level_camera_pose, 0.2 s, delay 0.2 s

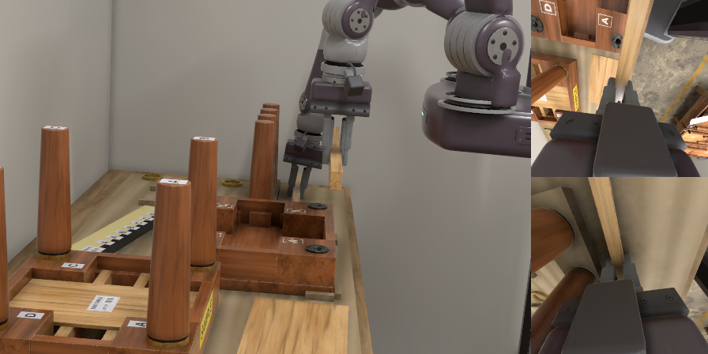R 108 520 2110, -14 99 0, 99 14 -5, 17. L 132 285 1417, -1 100 4, 100 1 -6, 17. Base. Camera 1391, 1 22 97, 100 -6 0
R527630778486599500599514495017 L533571604499600504600501494017 B500500500

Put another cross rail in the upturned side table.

R527628778486599500599514495000 L534571604500600504600501494000
